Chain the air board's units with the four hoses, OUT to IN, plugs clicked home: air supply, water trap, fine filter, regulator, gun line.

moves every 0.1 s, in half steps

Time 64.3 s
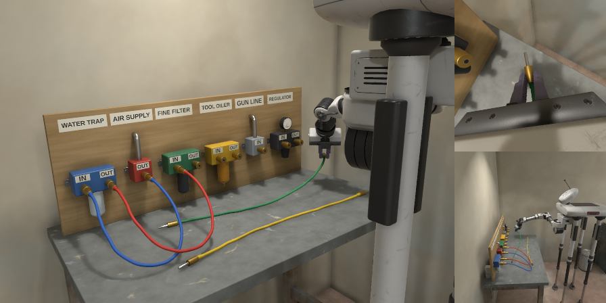C514 R591590592511584553598500479014e630525488

R520404485500460500500
R520404490500460500500
R518404488500462500500
R518404488500462500500
R518404488500460500500
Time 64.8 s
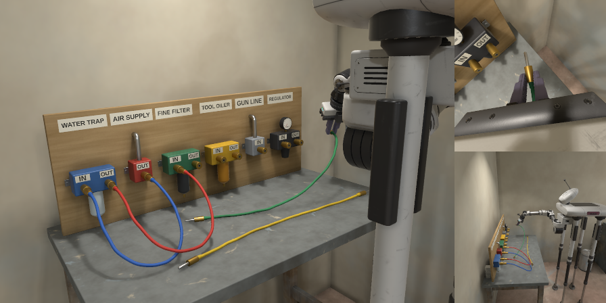C514 R595569589495584554600500510014e638517477

R518406488500460500500
R519408487500460500500
R515412486500462500500
R507424483500462500500
R485460480498464499500
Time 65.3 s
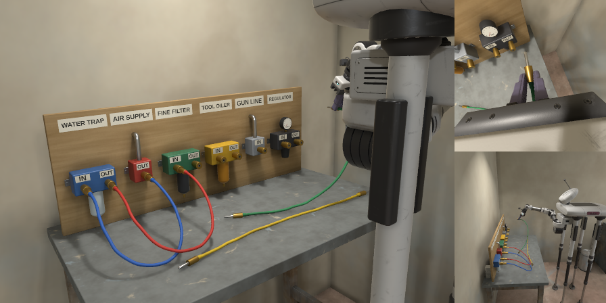C514 R599545585476584548589500545014e640515473

R463502479498468499500
R445548481498478499500
R438576483
R436594486
R436596486
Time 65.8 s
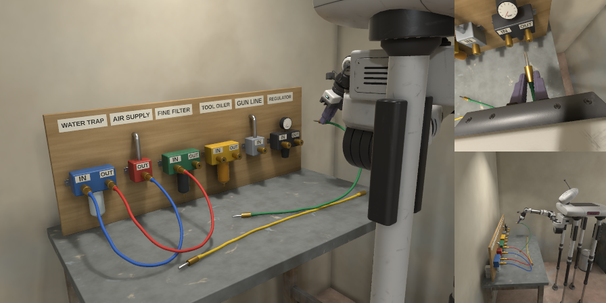C514 R585560580471585544583499556014e641521474

R436594486
R437590489
R440578502
R444562517
R456542528
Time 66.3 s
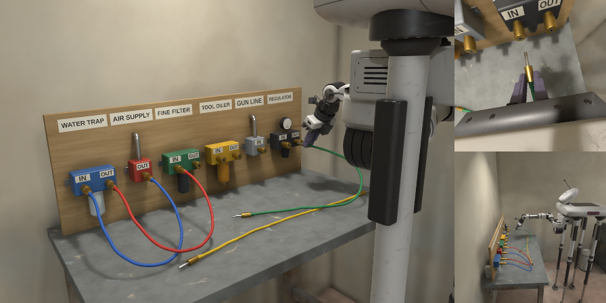C514 R570579581470585544583500556014e638528480

R464528531
R481514520
hold
hold
hold
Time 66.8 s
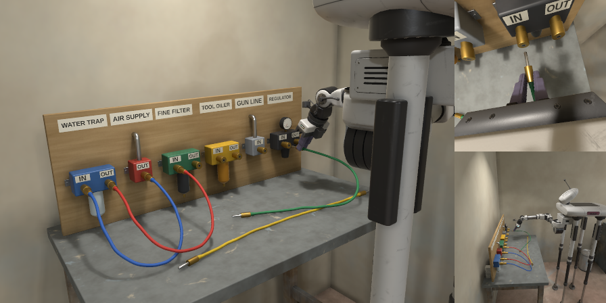C514 R566582585471585544583500556014e634530485

hold
R495498507498498499500
R491498513495498497500
R490498515
R492500511
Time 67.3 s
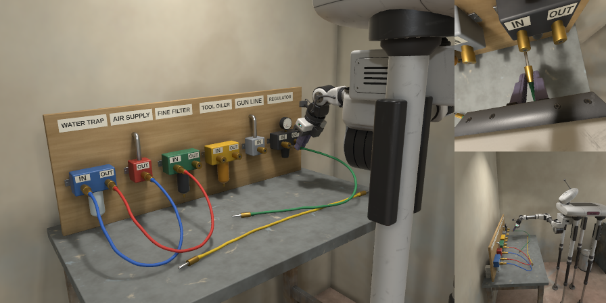C514 R565582587471586542582500557014e632529487

R492500511
R491500513
R487500518
R485500521
R485502521
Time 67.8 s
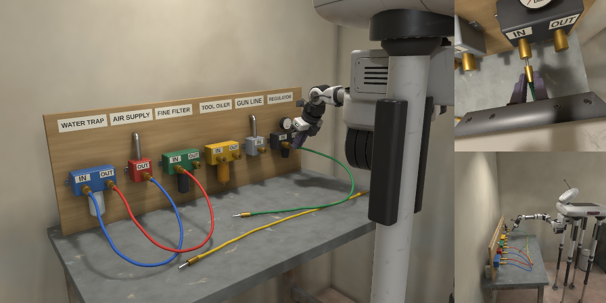C514 R563582591472586542582500557014e628530490

R484502523
R484502523
R484502523
R480502528
R479502529
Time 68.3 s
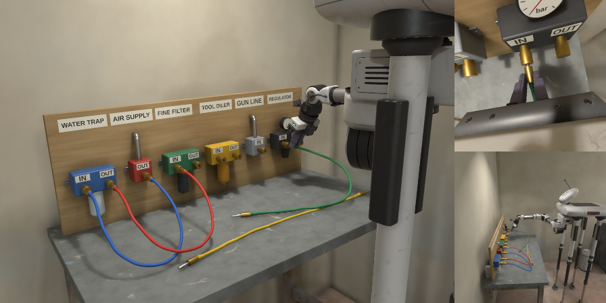C514 R561582593472587540582500557014e625530493

R480502528
R483502524
R483502524
hold
hold
R488500516
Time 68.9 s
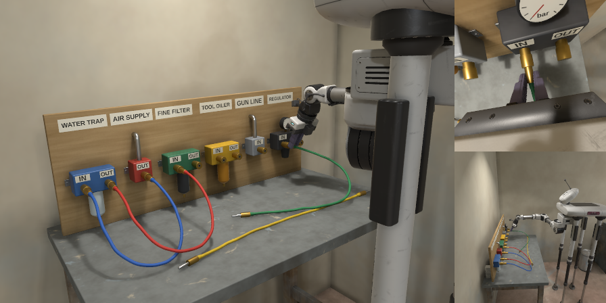C514 R560582594473588539582500557014e623530495

R492500511
R497500505
R500498500
hold
hold
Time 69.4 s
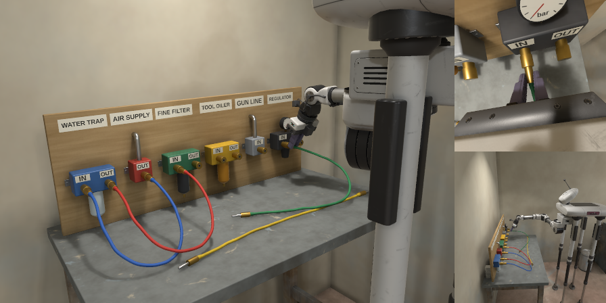C514 R560582594472587541582500557014e624530494

R500498500502500501520
hold
hold
hold
hold
hold
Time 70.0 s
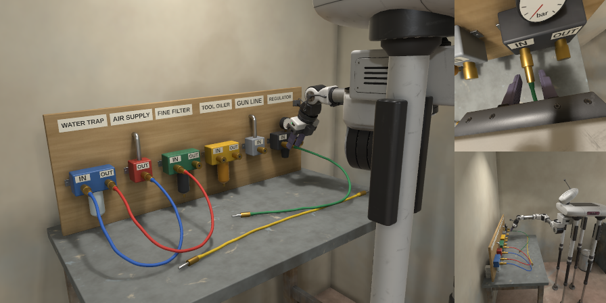C514 R560582594472586542582499557034e625530493

hold
hold
hold
R512476479500498500500
R519456457500496500500
R507458431500486500500
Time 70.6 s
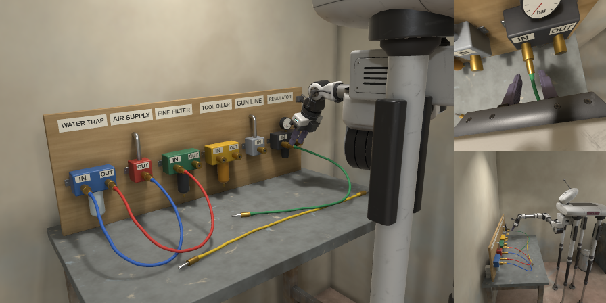C514 R563576588471586542581499558034e628528490

R481484416496476499500
R458512414494466498500
R446526420495464497500
R440534423495462497500
R440536423495462497500
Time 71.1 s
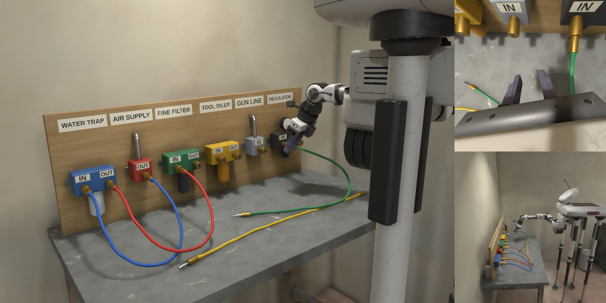C514 R551580568463588529561500579034e634528485

R441538421496462495500
R442538422496462495500
R442536422496462495500
R443534425498462496497
R443534425498462496500
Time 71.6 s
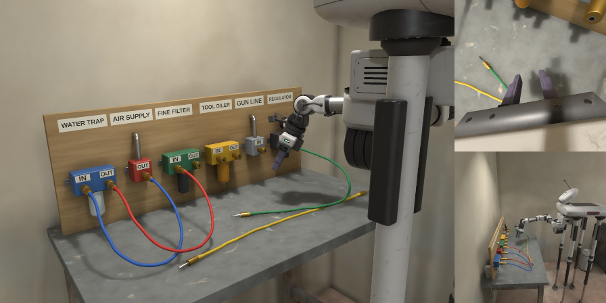C514 R537589549460590514532499595034e633533487

R442536422498462496500
R442536422496464495500
R444536423499464494500
R446534425499462494500
R447534426499464494500
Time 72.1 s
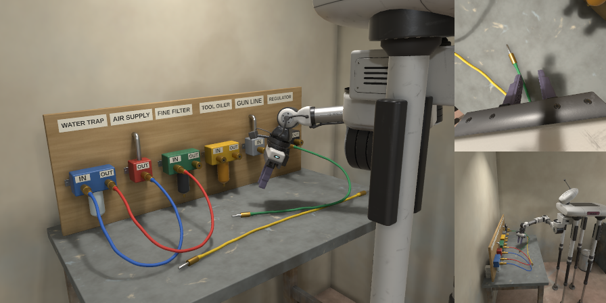C514 R523599530462593500500500600031e627536492

R455530436499470494500
R464522450500476497500
R481512472500486500500
R493504490500494500500
hold
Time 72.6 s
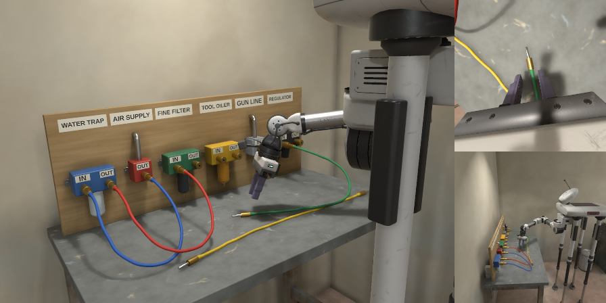C514 R516603521464593495486500599031e622538496

hold
hold
R491528499
R482556497
R478570497
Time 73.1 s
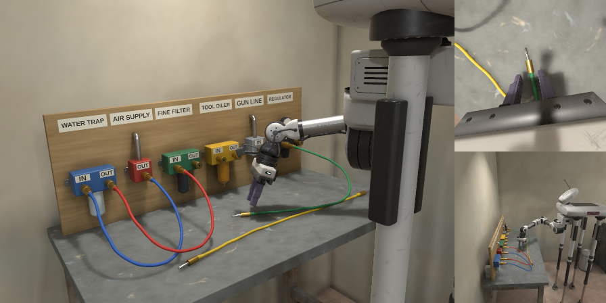C514 R514610521464593495486500599031e620540497

R480560498
R485544497
R488532496
R494518498
hold
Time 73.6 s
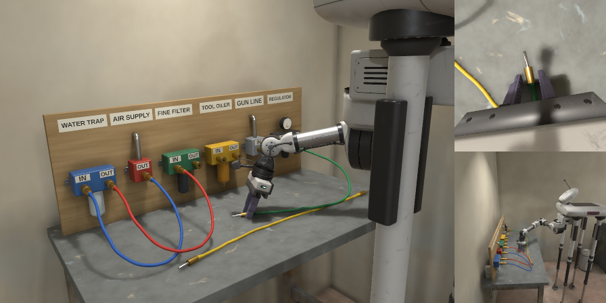C514 R511618520464593495486500599031e617545499

R500502500500500500469
hold
hold
hold
hold
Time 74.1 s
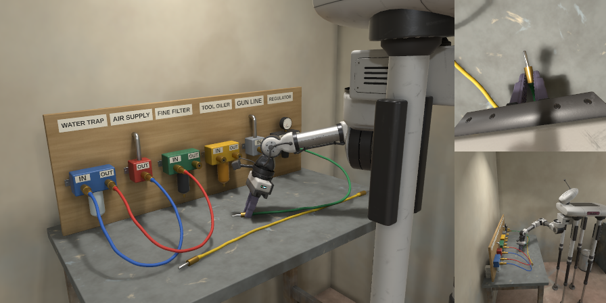C514 R511618520464593495486500599014e617545499

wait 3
R493472495500506500500
R486444492500514500500
R479426492500524500500
R473430493498532499500
R470438498498536499500
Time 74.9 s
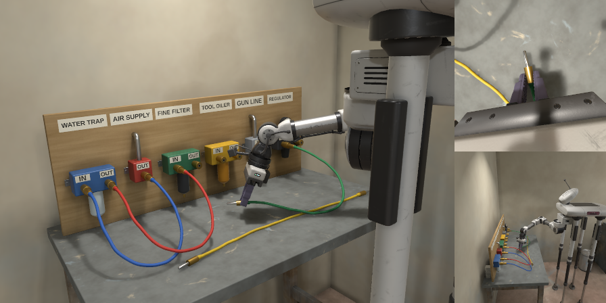C514 R507606519464593500501500600014e615538500

R470448501500538500500
R473458503500538500500
R473464503500538500500
R472468505500538500500
R474472506501538498500
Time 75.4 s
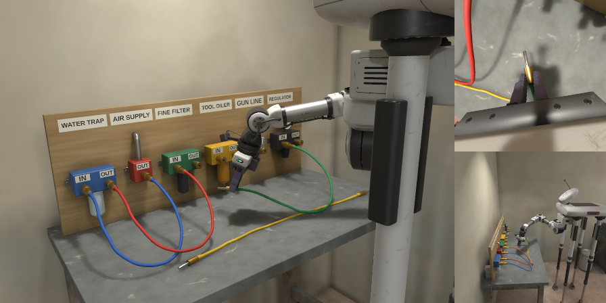C514 R500595519466593512534500594014e609529503

R474472506501538498500
R474474506500538500500
R477474505500538500500
R477476505500538500500
R474474509501538498500
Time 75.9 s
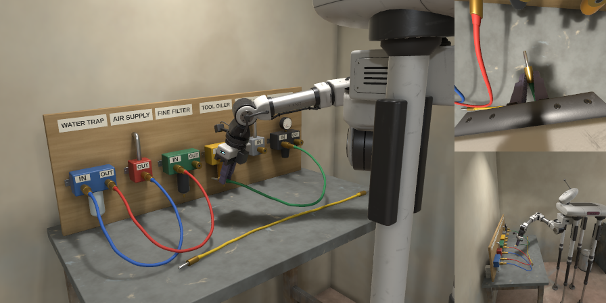C514 R494589521472593522562500578014e599522505

R470476511500538500500
R466474517500536500500
R463478525500532500500
R464482533501522498500
R469490537500512500500
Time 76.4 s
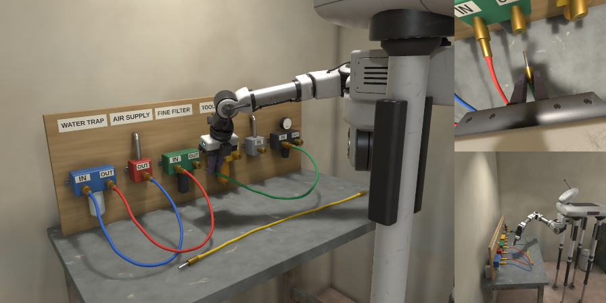C514 R486583525479593529581500559014e587517507

R480496525500504500500
hold
hold
hold
hold
hold
